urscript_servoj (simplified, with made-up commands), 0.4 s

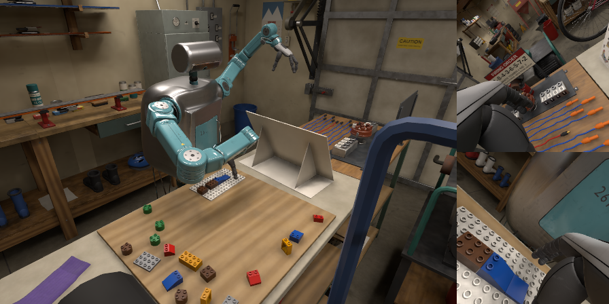R joints 79 36 -82 116 112 -89 -82, 295 -108 51, 0 0 -100, -95 31 0, 96, tips 15 -12 123, 24 106 124, 6 107 126. L joints 40 108 12 99 109 -94 12, 347 478 407, 0 0 -100, -100 0 0, 96, tips 15 12 123, 21 -106 124, 4 -106 125. Torso joints 294. Base. Camera 760 -1003 657, -40 80 -45, 89 46 1
right: servoj([1.3826, 0.6242, -1.4263, 2.0276, 1.9584, -1.5550, -1.4355])
right: rq_move(0)
right: set_thumb([0.015, -0.012, 0.123])
right: set_index([0.024, 0.106, 0.124])
right: set_middle([0.006, 0.107, 0.126])
left: servoj([0.7037, 1.8854, 0.2152, 1.7251, 1.9015, -1.6430, 0.2137])
left: rq_move(0)
left: set_thumb([0.015, 0.012, 0.123])
left: set_index([0.021, -0.106, 0.124])
left: set_middle([0.004, -0.106, 0.125])
set_torso([0.294])
set_base([0.000, 0.000, 0.0000])

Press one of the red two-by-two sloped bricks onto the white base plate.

right: servoj([1.3840, 0.6751, -1.3888, 1.9523, 1.9681, -1.5207, -1.3904])
right: rq_move(42)
right: set_thumb([0.015, 0.004, 0.124])
right: set_index([0.024, 0.096, 0.125])
right: set_middle([0.006, 0.096, 0.125])
set_base([0.000, 0.000, 0.0001])
